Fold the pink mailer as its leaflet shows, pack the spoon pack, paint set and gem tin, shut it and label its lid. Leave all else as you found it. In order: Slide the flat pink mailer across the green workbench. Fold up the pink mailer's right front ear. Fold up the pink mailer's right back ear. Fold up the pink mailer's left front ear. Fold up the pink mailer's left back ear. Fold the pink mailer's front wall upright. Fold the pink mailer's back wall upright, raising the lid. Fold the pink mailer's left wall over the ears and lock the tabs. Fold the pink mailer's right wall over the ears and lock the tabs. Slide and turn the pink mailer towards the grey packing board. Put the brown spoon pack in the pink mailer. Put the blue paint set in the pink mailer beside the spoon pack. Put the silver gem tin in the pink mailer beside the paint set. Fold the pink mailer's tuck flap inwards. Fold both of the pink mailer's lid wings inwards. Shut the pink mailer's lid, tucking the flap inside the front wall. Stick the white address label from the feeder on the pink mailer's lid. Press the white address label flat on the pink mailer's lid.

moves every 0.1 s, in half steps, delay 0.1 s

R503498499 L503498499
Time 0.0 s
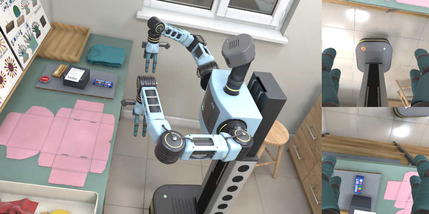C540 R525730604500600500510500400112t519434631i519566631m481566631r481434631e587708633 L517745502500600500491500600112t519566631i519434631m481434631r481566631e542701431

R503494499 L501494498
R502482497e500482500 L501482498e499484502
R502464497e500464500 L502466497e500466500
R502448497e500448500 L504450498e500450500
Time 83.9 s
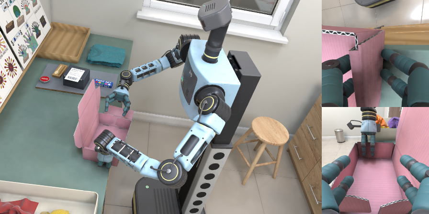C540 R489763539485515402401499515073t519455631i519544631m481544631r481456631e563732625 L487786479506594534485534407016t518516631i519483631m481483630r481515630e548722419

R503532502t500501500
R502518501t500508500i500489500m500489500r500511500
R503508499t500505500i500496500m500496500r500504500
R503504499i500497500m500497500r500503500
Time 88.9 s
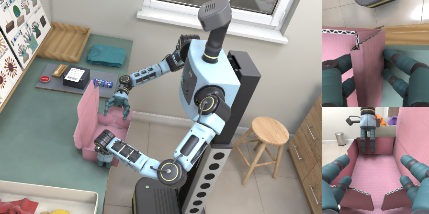C540 R489768539485513402401500515074t519455631i519545631m481548631r481453631e563734623 L487785479505594534485534407021t518518631i519481631m481481631r481518631e547722419

Rt500504500i500493500m500493500r500507500
Rt500514499i500479498m500479499r500521499 Li500502499r500498499
R502512501t499500500i500500499m500499500r500500501
Rt500496500i500506500m500504500r500494500 Li500502500m500501500
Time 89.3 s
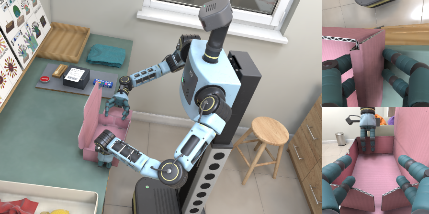C540 R489769539485514402401500515054t519463631i519533631m481536631r481465631e563735622 L487786479506594534485534407020t518518631i519481631m481482630r481517630e547722419

Rm500509500r500490500 Li500502500
R502508501m500508499r500490499
Ri500502500m500508499r500490499
Rt500502500i500498500m500504500r500495500 Lr500498500
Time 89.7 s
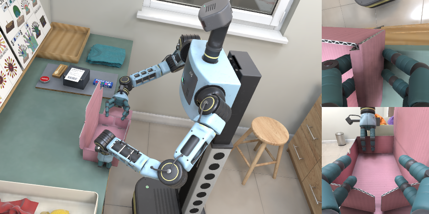C540 R489769539485514402401500515070t519456631i519543631m481541631r481460631e563735622 L487785479505594534485534407020t518518631i519481631m481482630r481517630e547722419

Rt500503500i500495500m500495500r500504500
Rt500510500i500484499m500483499r500517499
Rt500520497i500470494m500469494r500531493
Rt500529493i500459487m500459486r500541486 Li500502499
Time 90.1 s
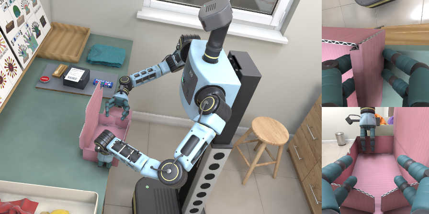C540 R489769539485514402401500515054t519463631i519534631m481533631r481467631e563735622 L487786479506594534485534407020t518518631i519482631m481482630r481517631e547722419

R502508501t500497500i500507501m500508501r500492501
Rm500524504r500477504
Rm500535507r500464507
Rm500532503r500464504 Li500502500m500500501
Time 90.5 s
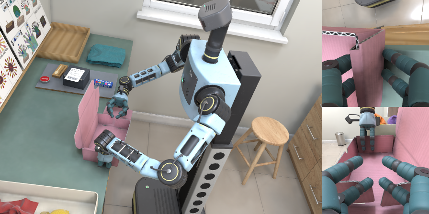C540 R489769539485513402401500516045t519467631i519528631m481520629r481484627e563735622 L487785479505594534485534407020t518518631i519482631m481482630r481517631e547722419

Rm500529501r500464502 Lm500500501r500498499
Rm500527499r500464500 Lm500499500
Rm500525499r500464499 Lm500500499
Rm500517498r500483498 Lm500501499
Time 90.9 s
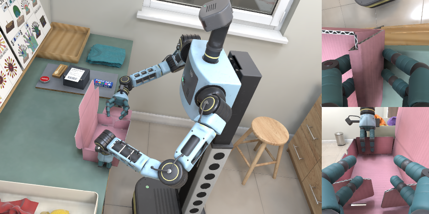C540 R490770539484514402401499516054t519464631i519535631m481542631r481456631e563735622 L487786479505594534485534407020t518518631i519481631m481481631r481518630e547722419

Rm500512499r500494499 Li500503499r500497499
Rt500503500i500498500m500498500r500503500 Lm500501500
Rm500490501r500512501
Rm500489501r500513501
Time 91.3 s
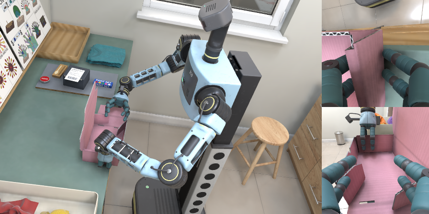C540 R489770539484514402401499516053t519466631i519535631m481543631r481452630e563735622 L487785479505594534485534407020t518518631i519481631m481482630r481518630e547722419

Rm500495500r500513500
Rm500496500r500505500 Li500503499r500496499
Rr500505500
Rm500498500
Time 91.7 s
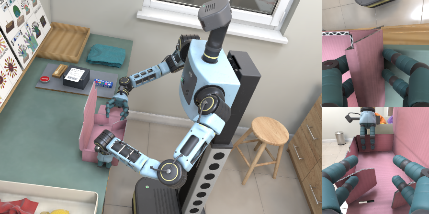C540 R489770539485514402401500515050t519467631i519534631m481534631r481465631e563735622 L487785479505594534485534407020t518518631i519481631m481482630r481518630e547722419

R503502499m500498500
Rr500502500
hold
hold
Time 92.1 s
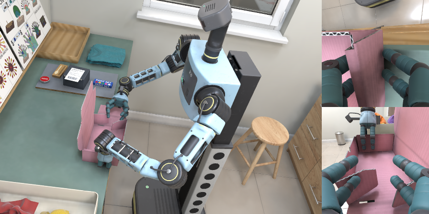C540 R489770539485514402401500515050t519467631i519534631m481532631r481468631e563735622 L487786479505594534485534407020t518518631i519481631m481482630r481518630e547722419

hold
hold
Rr500499500 L504498500i500504499r500495500
Rm500502499
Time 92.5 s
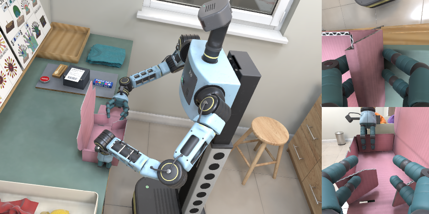C540 R489770539485514402401500515050t519467631i519534631m481532631r481468631e563735622 L487785479505594534485534407020t518518631i519482631m481482630r481518631e548722419

Lr500495499
hold
Rr500499500
hold
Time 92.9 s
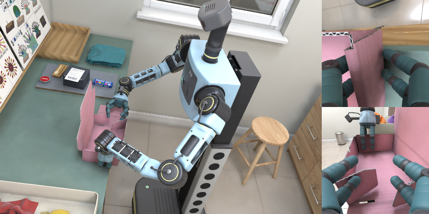C540 R489770539485514402401500515050t519467631i519534631m481533630r481468631e563735622 L487785479505594534486534407020t518518631i519482631m481482630r481517631e548722419

hold
R500484500m500502501r500498500 Li500503498
R500462500t500497500i500502500m500504501r500496500
R499442502504496505500t500496500i500503500m500505501r500495500 Lr500496498
R496434502512492512500m500503500
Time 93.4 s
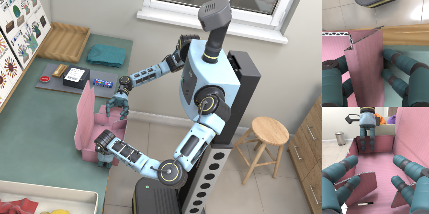C540 R489767539485514402401500515052t519466631i519534631m481535631r481466631e563733624 L487785479506594534485534407019t518518631i519482630m481482630r481516631e548722419

R492446502532478528500m500501500r500499500 Li500502500
R489466503555464549500
R488484504570452563500 Li500501500m500501500r500498499
R487492506578448568500 Li500501500
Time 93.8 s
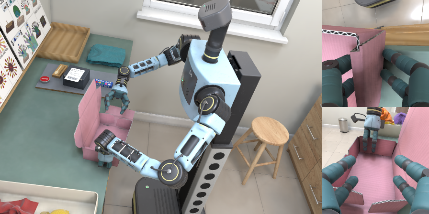C540 R487759539496540408404473492057t519463631i519536631m481537631r481463631e553725631 L487785479506594534485534407018t518518631i519483630m481482631r481516630e548722419

R489496507580444569500
R490498505579442566500 Lr500499500
R491506499578434556500 Li500501500
R493512496579426543500 Li500500501m500502500
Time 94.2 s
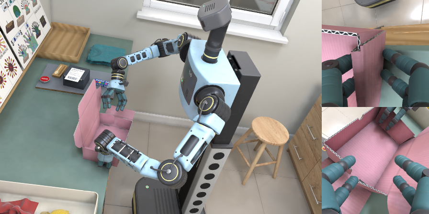C540 R486760541501578437433454442057t519463631i519536631m481537631r481464631e539719630 L488785479506594534485534407019t518518631i519483630m481482631r481516630e548722419

R493518491581422532500 Lr500499500
R496520491580420527500
R499518490571430522500 Lm500502499
R501514491559442519500 Li500500499r500499500
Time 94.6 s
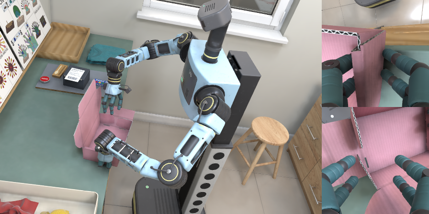C540 R484764540504597477472479406057t519463631i519537631m481537631r481464631e522719615 L487785479506594534485534407019t518518631i519482631m481482631r481516630e548722419

R503510495539462512500 Lr500500499
R504504498520480505500 Lm500503499r500500499
Lr500501500
hold
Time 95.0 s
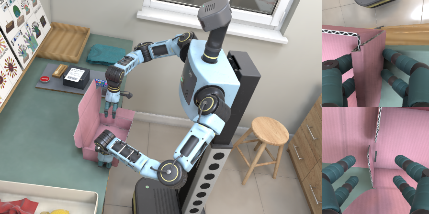C540 R484765540500600500494500400057t519463631i519537631m481537631r481464631e517718609 L487785479506594534485534407020t518518631i519482631m481482631r481517630e548722419

Lr500500501
R503500499 Lt500499500
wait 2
R503502499 Lm500503499
hold
